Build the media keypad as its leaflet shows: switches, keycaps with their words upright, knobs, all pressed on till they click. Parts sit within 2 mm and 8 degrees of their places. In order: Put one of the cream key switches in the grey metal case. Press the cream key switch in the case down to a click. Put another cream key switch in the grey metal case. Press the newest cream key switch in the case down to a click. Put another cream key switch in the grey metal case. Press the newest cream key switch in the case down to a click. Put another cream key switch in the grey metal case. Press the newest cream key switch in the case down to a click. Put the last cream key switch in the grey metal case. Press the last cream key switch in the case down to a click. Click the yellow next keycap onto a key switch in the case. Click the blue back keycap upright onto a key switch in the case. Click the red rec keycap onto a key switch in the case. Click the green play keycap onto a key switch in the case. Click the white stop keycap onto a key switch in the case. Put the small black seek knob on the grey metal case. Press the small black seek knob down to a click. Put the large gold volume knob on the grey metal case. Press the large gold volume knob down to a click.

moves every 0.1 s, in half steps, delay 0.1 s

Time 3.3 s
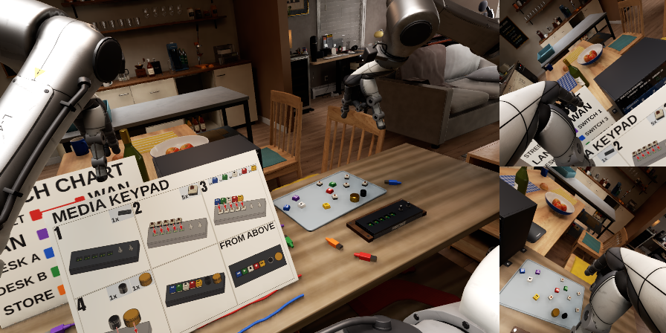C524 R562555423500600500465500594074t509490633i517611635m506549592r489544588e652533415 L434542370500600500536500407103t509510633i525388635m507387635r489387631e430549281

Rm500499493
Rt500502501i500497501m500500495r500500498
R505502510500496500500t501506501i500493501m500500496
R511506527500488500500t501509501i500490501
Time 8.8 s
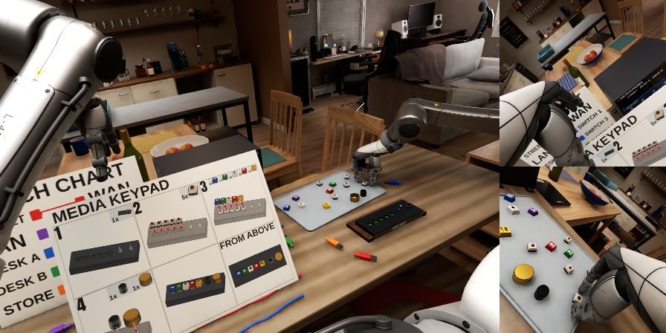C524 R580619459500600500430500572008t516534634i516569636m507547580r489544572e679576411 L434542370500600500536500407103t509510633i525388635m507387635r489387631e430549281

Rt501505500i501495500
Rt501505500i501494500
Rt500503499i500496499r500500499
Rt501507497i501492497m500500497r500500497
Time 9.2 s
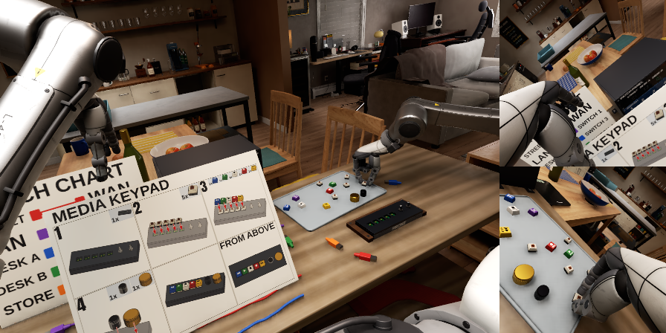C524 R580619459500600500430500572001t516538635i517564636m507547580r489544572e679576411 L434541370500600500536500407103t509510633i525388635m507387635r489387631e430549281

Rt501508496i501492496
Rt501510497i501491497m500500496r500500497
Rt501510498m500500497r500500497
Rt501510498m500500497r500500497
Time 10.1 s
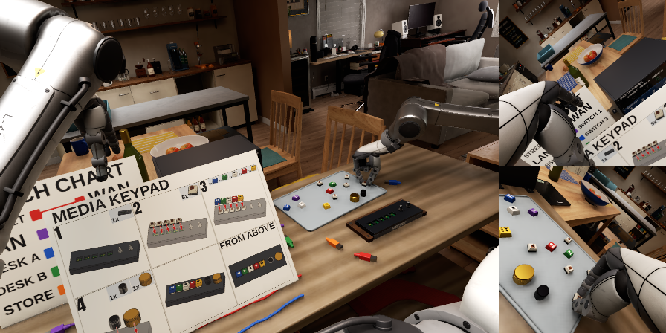C524 R580619458500600500430500572000t517539634i517563635m507547573r489544565e679576411 L434541370500600500536500407103t509510633i525388635m507387635r489387631e430549281

hold
R501496498t500509497m500500497r500501498
R501480498t500509497m500501497
R501460493500502500500t500509497r500501499
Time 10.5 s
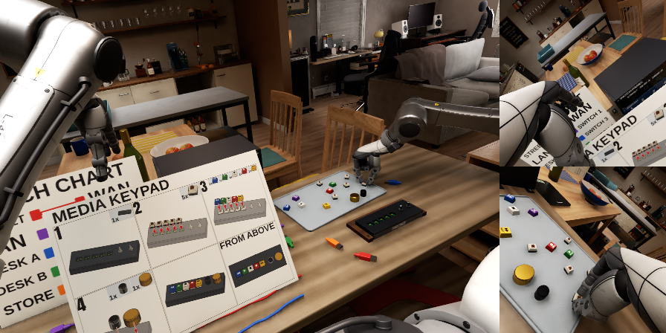C524 R580619458500600500430500572000t517539634i517563635m507548569r489546561e679576411 L434542370500600500536500407103t509510633i525388635m507387635r489387631e430549281

R499446470500506500500t500509497r500501499
R496444442500512500500t500509497
R493454413500516500500t500509497
R490468394500520500500t500509497
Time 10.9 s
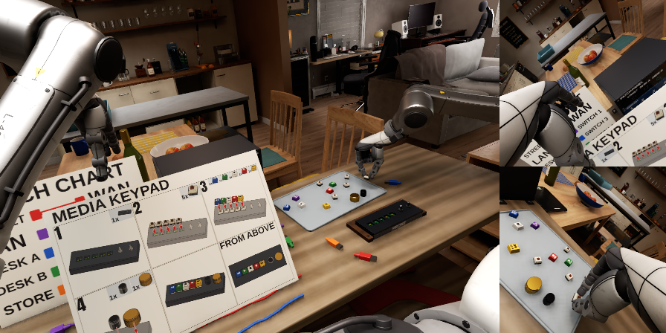C524 R579608450499600500435499576000t517540634i517563635m507549568r489547560e680570411 L434541370500600500536500407103t509510633i525388635m507387635r489387631e430549281

R489480386498522499500t500509497i502491497
R489488383498524499500t500509497
R489496383498524499500t500509497
R489502389498522499500t500509497
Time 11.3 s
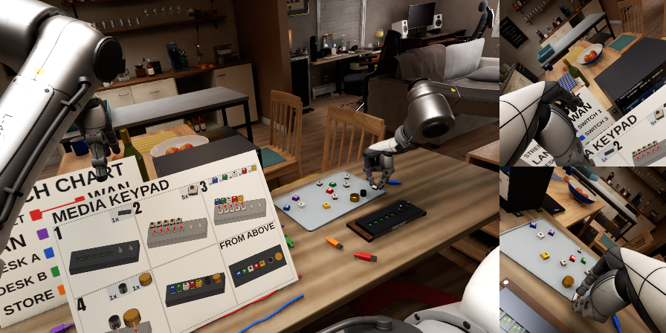C524 R577605429499600501447499585000t517540634i518563635m507549568r489547560e678564412 L434541370500600500536500407103t509510633i525388635m507387635r489387631e430549281

R492508404498520499500t500509497
R493514424498516499500t500509497
R496524455498510499500t500509497
R499530483t500509497
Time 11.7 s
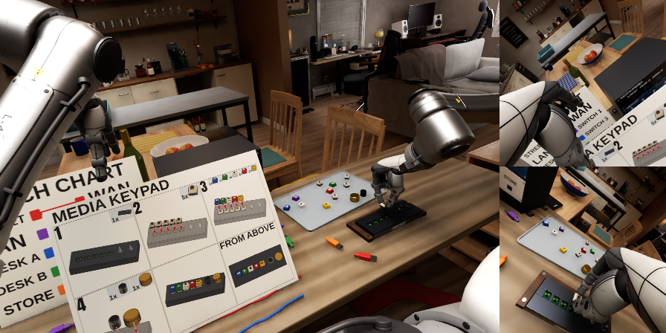C524 R575607408499600501461499592000t517539634i518563635m507549568r489547560e667563417 L434542370500600500536500407103t509510633i525388635m507387635r489387631e430549281

R503522497t500509497
Rt500509498
Rt500509498
Rt500509497
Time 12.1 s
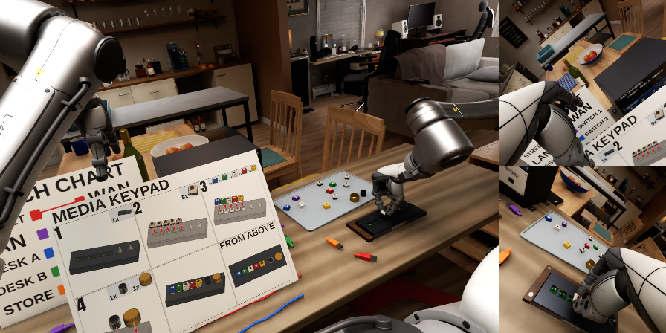C524 R575611407499600500462499592000t517539634i518563635m507549568r489547560e665566418 L434541370500600500536500407103t509510633i525388635m507387635r489387631e430549281

R497498497t501509497
R479500490498500499500t501509497
R460502485t501509497
R456504484t501509497
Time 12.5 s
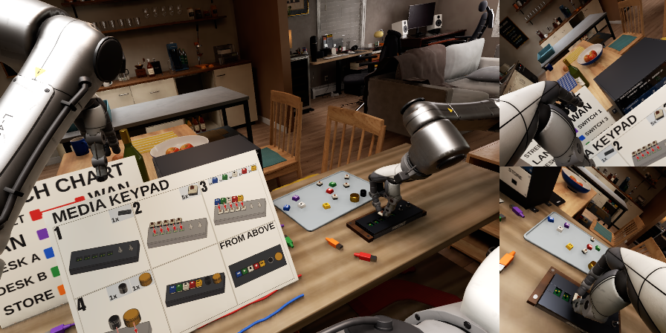C524 R572611406500600500461500592000t517539634i518563635m507549568r489547560e662566419 L434541370500600500536500407103t509510633i525388635m507387635r489387631e430549281

R465504486t501509497
R482506490502500501500t501509497
R495508496t501509497
R503508500t501509497
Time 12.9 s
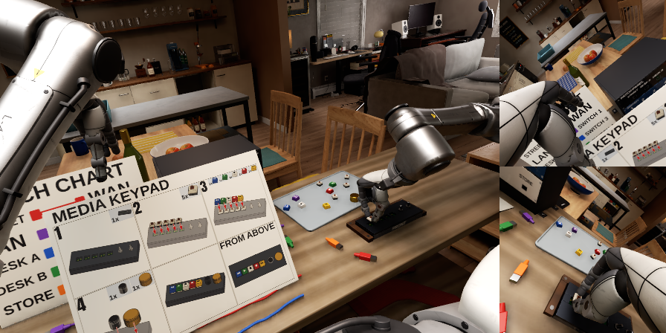C524 R565613404500600500462500592000t517539634i518563635m507549568r489547560e652567421 L434542370500600500536500407103t509510633i525388635m507387635r489387631e430549281

R503506500t501509497
R501504498t501509498
R501504498
hold
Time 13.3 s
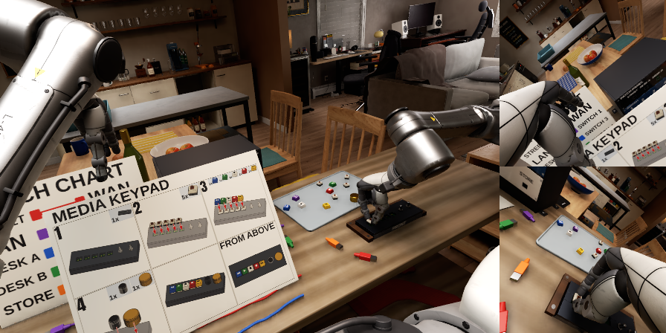C524 R565614404500600500462500592000t517539634i518563635m507549568r489547560e651568421 L434542370500600500536500407103t509510633i525388635m507387635r489387631e430549281

R504502498
R504504498
R503506500
R501504498
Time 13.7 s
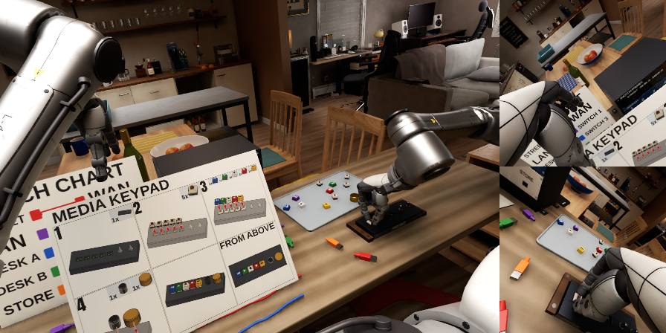C524 R565615404500600500462500592000t517539635i518563635m507549568r489547560e652569421 L434542370500600500536500407103t509510633i525388635m507387635r489387631e430549281

hold
hold
R501502498t500507498i500493498m500500501r500500501
hold
Rt501507498m500499502r500499502
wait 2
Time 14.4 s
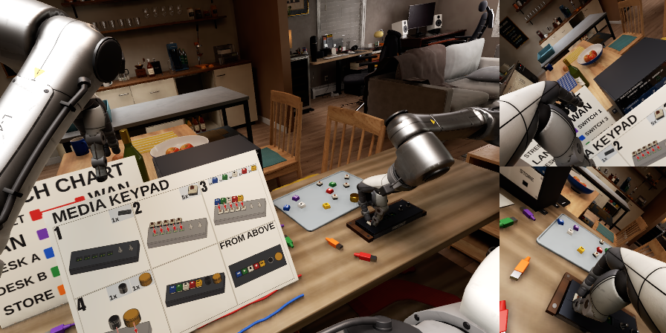C524 R565615404500600500462500592000t517540634i517562635m507548569r489546562e652569421 L434542370500600500536500407103t509510633i525388635m507387635r489387631e430549281

R501498498
R503492500
hold
R506496500
hold
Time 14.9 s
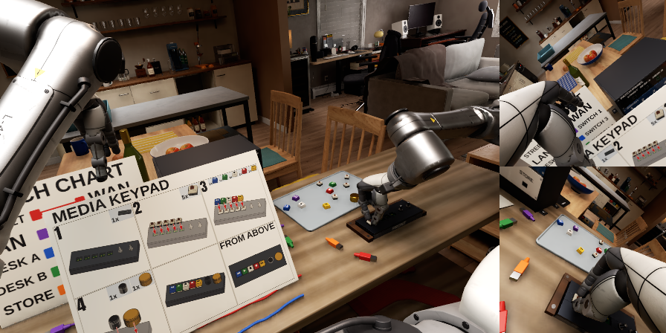C524 R565615404500600500462500592000t517540634i517562635m507547569r489546562e652569421 L434542370500600500536500407103t509510633i525388635m507387635r489387631e430550281

R504502498
hold
R501502498
R501504498
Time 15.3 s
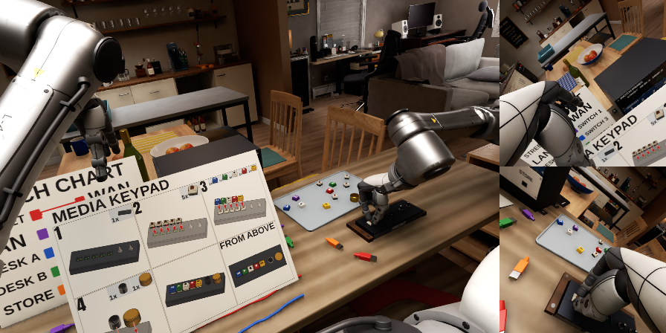C524 R565615404500600500462500592000t517541634i517561635m507548569r489546562e652569421 L434542370500600500536500407103t509510633i525388635m507387635r489387631e430549281

hold
hold
R503498500
R503494500t500506498m500500501r500500501
R501494498t500505498
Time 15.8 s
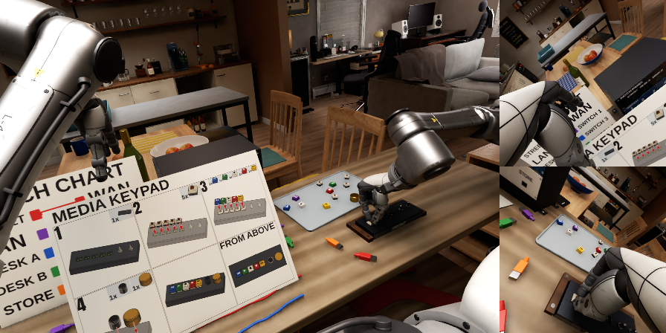C524 R565614404500600500462500592000t517543634i518559635m507548570r489546562e652569421 L434542370500600500536500407103t509510633i525388635m507387635r489387631e430549281

R498496499t500504499
R500500500t500502499
Rt499502499
R503504500t499502499
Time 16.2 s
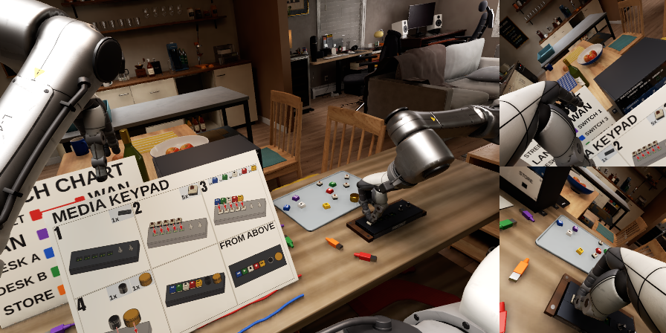C524 R565614404500600500462500592000t518545633i518557634m507548570r489546563e652568421 L434542370500600500536500407103t509510633i525388635m507387635r489387631e430549281

R501506498t499502500
R501506498t499502500
R501508498
hold
hold
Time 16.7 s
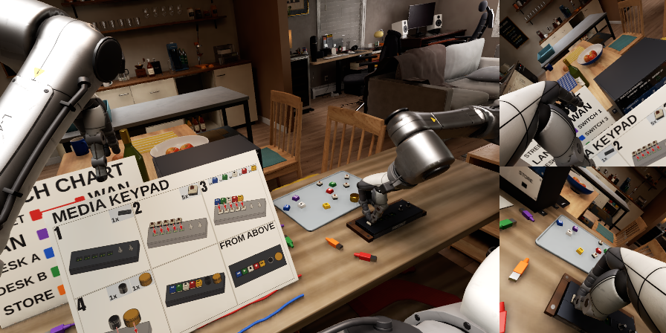C524 R565614404500600500462500592000t518544633i518557634m507548570r489546563e652568421 L434541369500600500536500407103t509510633i525388635m507387635r489387631e430549281

R501500498
R501494498
R503494497t500503499
R505496494t500503499
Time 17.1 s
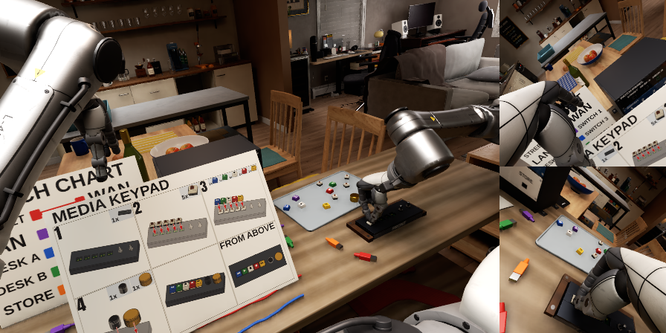C524 R565614404500600500462500592000t518545633i518556634m507548570r489546563e652568421 L434542370500600500536500407103t509510633i525388635m507387635r489387631e430550281

Rt500503499i500498500
R503500497t500503499
R501504498t499497501i499504501m499500510r500498508
R503508500t500500501i500500501
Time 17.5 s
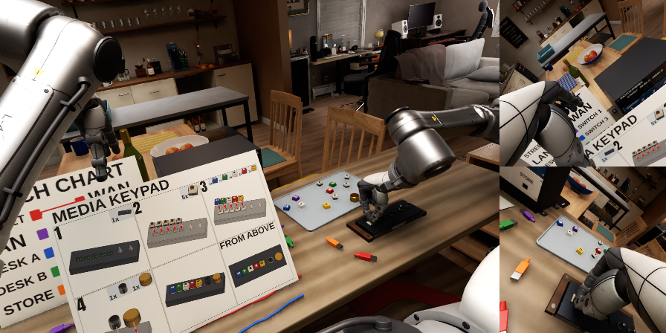C524 R565614404500600500462500592000t518545633i518557635m507547571r489546563e652568421 L434541370500600500536500407103t509510633i525388635m507387635r489387631e430549281

Rt500501501i499503501
Rt500499500i500502500m500500502
R503500500t500503499i500498499m500500499
Rt500505498i501495498m500500496r500500497
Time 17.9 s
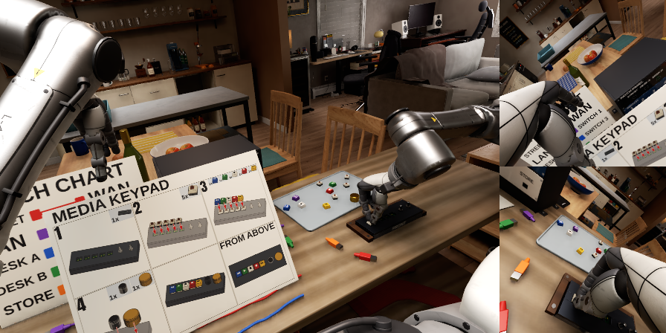C524 R565614404500600500462500592000t517544634i518559635m506547580r489544571e652568421 L434542369500600500536500407103t509510633i525388635m507387635r489387631e430549281

Rt500505498
Rt500505498m500500497r500500497
Rt500504499m500500497r500500497
Rt500504499m500500497r500500497
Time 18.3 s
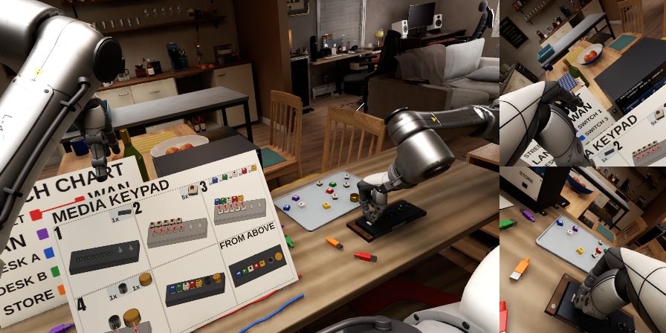C524 R565614404500600500462500592000t518546633i518557634m506548576r489544568e652568421 L434542370500600500536500407103t509510633i525388635m507387635r489387631e430549281

R503496497t500503499m500500497r500500497
R503494497t500504499m500500497r500501498
R501496498t500503499r500501498
R498498499t500504499i501496499m500500498
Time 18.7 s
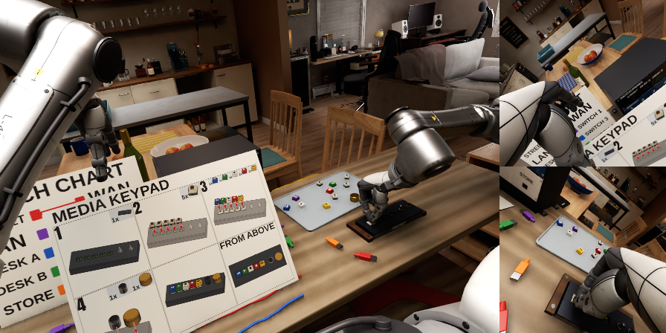C524 R565613404500600500462500592000t518546633i518557634m507548572r489544564e652568421 L434542370500600500536500407103t509510633i525388635m507387635r489387631e430549281

R498500499t499497501i499504501m500500501r500500501
R500502500t500500501i500500501m500499509r500499508
R503504500i500498501
Rm500500506
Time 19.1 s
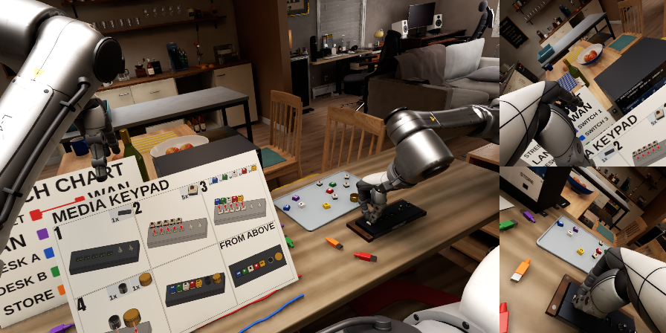C524 R565614404500600500462500592000t517544635i518559636m507547577r489544568e651568421 L434542370500600500536500407103t509510633i525388635m507387635r489387631e430549281

Rt500503499i500498499
R501500498t501507497i501494497m500500498r500500499
Rt501508497i501494497m500500496r500500497
R503500500t501507498i501494498
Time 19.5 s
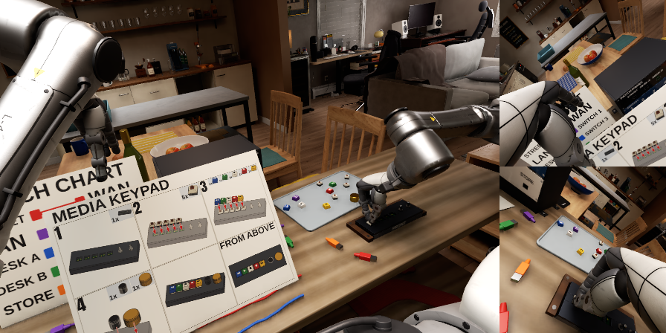C524 R565614404500600500462500592000t518546634i518557635m507547579r489544571e651568421 L434542370500600500536500407103t509510633i525388635m507387635r489387631e430549281

Rt500506498m500500497r500500497
Rm500500497r500500497
R503498500m500500497r500500497
R503490500m500500497r500500497
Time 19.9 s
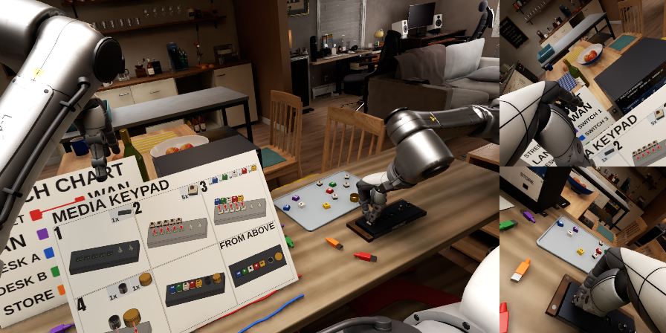C524 R565614404500600500462500592000t518547634i518557635m507547575r489544567e651568421 L434542369500600500536500407103t509510633i525388635m507387635r489387631e430549281

R503484500m500500497r500501497
R501482498t500506498i501494498
R503484497t500508498i501492497m500501497r500501498
Rt500508498i501492497r500501498
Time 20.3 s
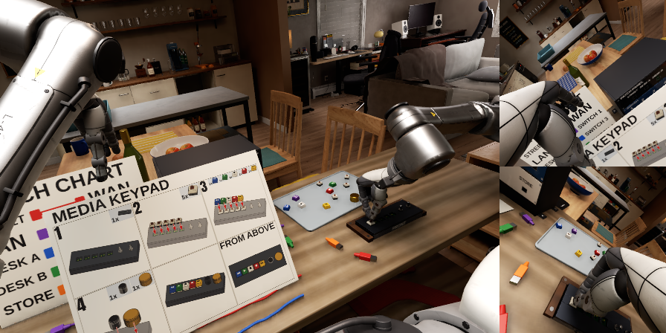C524 R565611404500600500462500592000t518546634i518558636m507547571r489545563e651566421 L434542370500600500536500407103t509510633i525388635m507387635r489387631e430549281

R503496500t501508497m500501497r500501498
Rt501509497r500501498
Rt501508497
R504498495t500507498i501493498
R506498490t500499499i500500499m500500502r500499504e500492500
